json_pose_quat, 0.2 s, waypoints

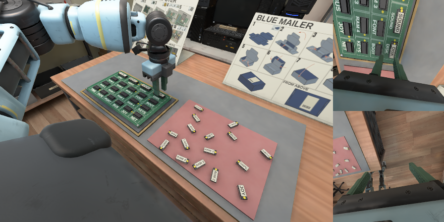R 436 -317 284, 0 0 -100, 0 -100 0, 110. L 508 340 76, 1 1 -100, 100 -5 1, 28. Base. Head 39 46. Camera 190 51 410, 53 44 -73, 63 -77 0
{"right": {"position": [0.436, -0.317, 0.284], "rotation": [0.000, 1.000, 0.000, 0.000], "gripper": 0.110}, "left": {"position": [0.508, 0.340, 0.076], "rotation": [0.000, 0.726, 0.688, 0.006], "gripper": 0.028}, "base": [0.000, 0.000, 0.000], "head": [0.686, 0.811]}

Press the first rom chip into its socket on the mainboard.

{"right": {"position": [0.436, -0.317, 0.283]}, "left": {"position": [0.485, 0.300, 0.081], "rotation": [0.000, 0.763, 0.646, 0.002]}, "head": [0.684, 0.811]}
